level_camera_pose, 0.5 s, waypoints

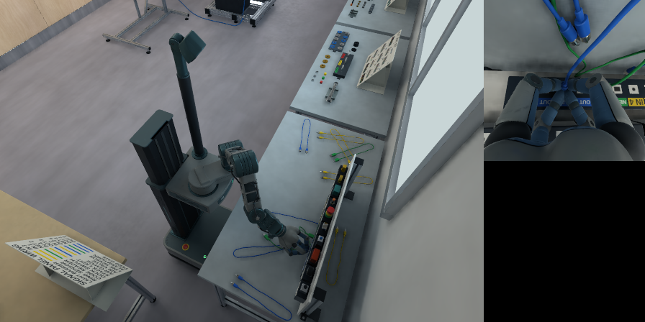R 277 1313 458, 71 65 -27, 68 -54 50, 7, tips 0 -18 156, 18 0 156, 0 8 154, -9 0 154. Base. Camera 1385, -1 81 59, 100 1 0
R569828364571565473568446550007t500500500i500500500m500500500r500500500 B500500500

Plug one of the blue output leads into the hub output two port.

R573827364572564473567446550000t500523485i464499474m500469475r530500476
